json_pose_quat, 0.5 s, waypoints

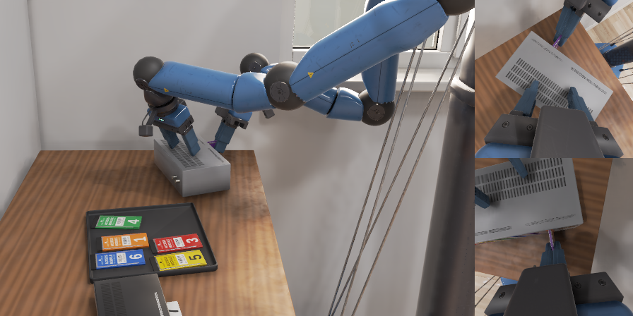R 447 -236 46, 40 15 -90, 34 -94 0, 4. L 537 -142 87, -32 -33 -89, -72 69 0, 60. Camera 524 1318 660, -7 -92 -38, -100 7 3
{"right": {"position": [0.447, -0.236, 0.046], "rotation": [0.039, -0.961, -0.169, -0.215], "gripper": 0.004}, "left": {"position": [0.537, -0.142, 0.087], "rotation": [0.219, 0.381, -0.893, 0.094], "gripper": 0.060}}

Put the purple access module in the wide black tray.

{"right": {"position": [0.387, -0.259, 0.051], "rotation": [0.042, -0.962, -0.168, -0.209], "gripper": 0.000}, "left": {"position": [0.537, -0.142, 0.067], "rotation": [0.216, 0.382, -0.894, 0.091]}}
